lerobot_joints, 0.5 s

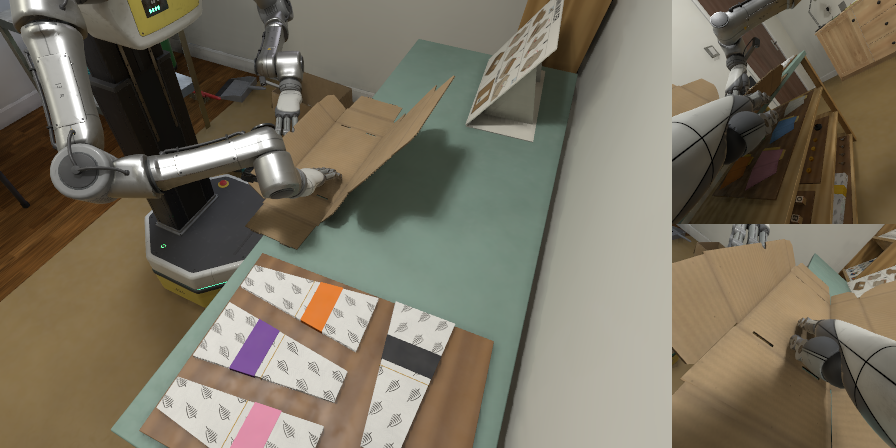R joints 32 41 -40 97 80 -67 -49, 580 -168 784, 2 4 -100, 3 100 4, 40, tips 30 105 101, 29 156 104, 4 166 109, -19 156 105. L joints 3 41 -57 125 21 -31 4, 390 42 763, 17 -34 -93, -44 82 -37, 39, tips 31 -105 101, 29 -155 104, 5 -166 110, -17 -153 109. Torso joints 751. Base. Camera 947 -753 1525, -28 58 -76, 90 44 0
{"right_j1.pos": 31.9, "right_j2.pos": 41.2, "right_j3.pos": -39.8, "right_j4.pos": 97.4, "right_j5.pos": 80.3, "right_j6.pos": -66.7, "right_j7.pos": -49.5, "right_grip.pos": 39, "right_thumb_x.pos": 30.4, "right_thumb_y.pos": 104.5, "right_thumb_z.pos": 100.9, "right_index_x.pos": 28.8, "right_index_y.pos": 155.8, "right_index_z.pos": 104.0, "right_middle_x.pos": 4.4, "right_middle_y.pos": 166.1, "right_middle_z.pos": 109.4, "right_ring_x.pos": -18.9, "right_ring_y.pos": 155.9, "right_ring_z.pos": 105.1, "left_j1.pos": 3.4, "left_j2.pos": 41.1, "left_j3.pos": -56.9, "left_j4.pos": 124.9, "left_j5.pos": 20.9, "left_j6.pos": -31.4, "left_j7.pos": 4.3, "left_grip.pos": 38, "left_thumb_x.pos": 30.5, "left_thumb_y.pos": -105.0, "left_thumb_z.pos": 100.7, "left_index_x.pos": 28.9, "left_index_y.pos": -154.9, "left_index_z.pos": 104.4, "left_middle_x.pos": 4.7, "left_middle_y.pos": -165.7, "left_middle_z.pos": 110.3, "left_ring_x.pos": -17.4, "left_ring_y.pos": -153.2, "left_ring_z.pos": 109.4, "t1.pos": 751.2, "forward.pos": 0.0, "left.pos": 0.0, "turn_left.pos": 0.0}

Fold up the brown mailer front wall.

{"right_j1.pos": 33.1, "right_j2.pos": 40.5, "right_j3.pos": -43.0, "right_j4.pos": 96.5, "right_j5.pos": 75.6, "right_j6.pos": -68.2, "right_j7.pos": -46.0, "right_grip.pos": 40, "right_thumb_x.pos": 27.6, "right_thumb_y.pos": 92.3, "right_thumb_z.pos": 113.3, "right_index_x.pos": 28.8, "right_index_y.pos": 156.4, "right_index_z.pos": 103.6, "right_middle_x.pos": 1.5, "right_middle_y.pos": 142.4, "right_middle_z.pos": 129.3, "right_ring_x.pos": -18.4, "right_ring_y.pos": 155.5, "right_ring_z.pos": 105.5, "left_j1.pos": 12.1, "left_j2.pos": 40.5, "left_j3.pos": -56.1, "left_j4.pos": 131.0, "left_j5.pos": 23.0, "left_j6.pos": -51.4, "left_j7.pos": 11.8, "left_grip.pos": 37, "left_thumb_x.pos": 30.3, "left_thumb_y.pos": -105.0, "left_thumb_z.pos": 100.7, "left_index_x.pos": 29.1, "left_index_y.pos": -154.5, "left_index_z.pos": 104.3, "left_middle_x.pos": 4.5, "left_middle_y.pos": -166.1, "left_middle_z.pos": 110.2, "left_ring_x.pos": -19.5, "left_ring_y.pos": -158.8, "left_ring_z.pos": 102.5, "t1.pos": 750.3, "forward.pos": 0.1, "left.pos": -0.2, "turn_left.pos": 0.0}
